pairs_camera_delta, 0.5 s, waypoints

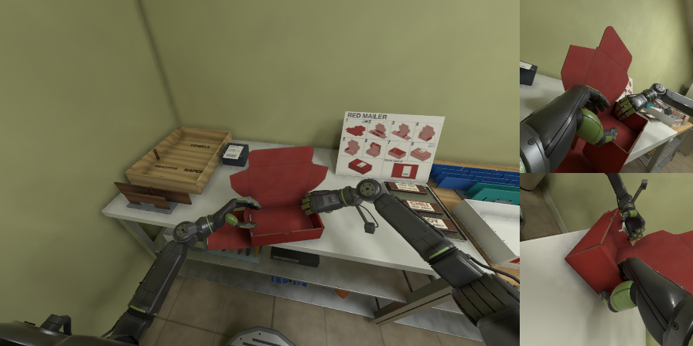R 198 148 667, -15 40 90, -98 1 -17, 3, tips 15 40 122, 22 58 124, 5 59 124, -13 61 122, -27 62 109. L -16 143 582, 96 26 9, -21 90 -38, 43, tips 15 -18 124, 21 -76 126, 4 -76 125, -13 -77 122, -27 -79 109. Base. Camera 579, 0 -75 -66

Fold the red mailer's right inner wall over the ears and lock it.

R: position x=-2 y=-2 z=+1 rotation rx=+18.2 ry=+2.4 rz=+0.3 grip=-3 thumb thumb_x=+3 thumb_y=+17 thumb_z=-7 index index_x=-1 index_y=-8 index_z=-3 middle middle_x=-1 middle_y=-8 middle_z=-4 ring ring_x=+1 ring_y=-4 ring_z=-2 little little_x=+1 little_y=-1 little_z=+0 | L: position x=+1 y=+4 z=+4 rotation rx=-0.3 ry=+0.1 rz=-0.3 grip=+6 thumb thumb_x=-6 thumb_y=+7 thumb_z=+0 index index_x=+0 index_y=+0 index_z=+0 middle middle_x=+0 middle_y=+0 middle_z=+1 ring ring_x=+0 ring_y=+0 ring_z=+0 little little_x=-3 little_y=+1 little_z=+1 | base forward=+0 left=+0 turn_left=+0.0
